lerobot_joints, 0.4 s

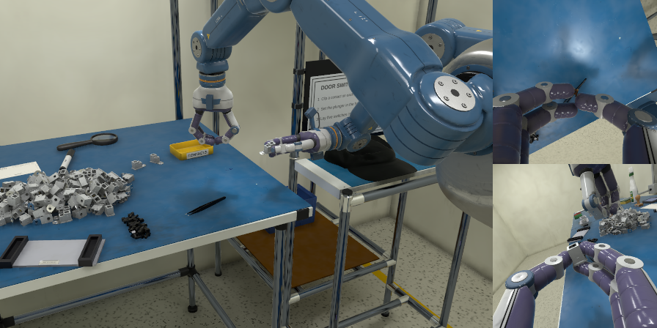R joints 101 -20 68 108 -83 -41, 582 167 128, 0 100 0, 95 0 -31, 2, tips 0 -11 145, 12 13 148, -12 5 144. L joints 126 9 69 -4 -55 49, 659 288 135, 4 -3 -100, -59 -81 0, 0, tips 0 9 129, 12 -9 131, -12 -4 129. Torso joints 718. Camera -349 734 564, 81 -43 -40, -46 -89 1
{"right_j1.pos": 101.2, "right_j2.pos": -19.6, "right_j3.pos": 67.9, "right_j4.pos": 108.1, "right_j5.pos": -82.8, "right_j6.pos": -40.7, "right_grip.pos": 2, "right_thumb_x.pos": 0.0, "right_thumb_y.pos": -10.6, "right_thumb_z.pos": 145.1, "right_index_x.pos": 11.5, "right_index_y.pos": 13.0, "right_index_z.pos": 148.0, "right_middle_x.pos": -11.5, "right_middle_y.pos": 4.9, "right_middle_z.pos": 144.5, "left_j1.pos": 126.5, "left_j2.pos": 8.7, "left_j3.pos": 68.7, "left_j4.pos": -3.6, "left_j5.pos": -54.7, "left_j6.pos": 49.1, "left_grip.pos": 0, "left_thumb_x.pos": 0.0, "left_thumb_y.pos": 8.8, "left_thumb_z.pos": 129.5, "left_index_x.pos": 11.5, "left_index_y.pos": -8.9, "left_index_z.pos": 130.9, "left_middle_x.pos": -11.5, "left_middle_y.pos": -4.1, "left_middle_z.pos": 128.8, "t1.pos": 718.3}

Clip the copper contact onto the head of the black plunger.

{"right_j1.pos": 101.3, "right_j2.pos": -19.6, "right_j3.pos": 68.0, "right_j4.pos": 108.1, "right_j5.pos": -82.8, "right_j6.pos": -40.8, "right_grip.pos": 0, "right_thumb_x.pos": 0.0, "right_thumb_y.pos": -3.2, "right_thumb_z.pos": 141.8, "right_index_x.pos": 11.5, "right_index_y.pos": 4.0, "right_index_z.pos": 144.8, "right_middle_x.pos": -11.5, "right_middle_y.pos": 4.0, "right_middle_z.pos": 144.2, "left_j1.pos": 134.5, "left_j2.pos": 4.8, "left_j3.pos": 78.8, "left_j4.pos": -1.8, "left_j5.pos": -51.6, "left_j6.pos": 74.9, "left_grip.pos": 0, "left_thumb_x.pos": 0.0, "left_thumb_y.pos": 5.3, "left_thumb_z.pos": 127.0, "left_index_x.pos": 11.5, "left_index_y.pos": -3.0, "left_index_z.pos": 127.9, "left_middle_x.pos": -11.5, "left_middle_y.pos": -3.8, "left_middle_z.pos": 128.6, "t1.pos": 718.2}
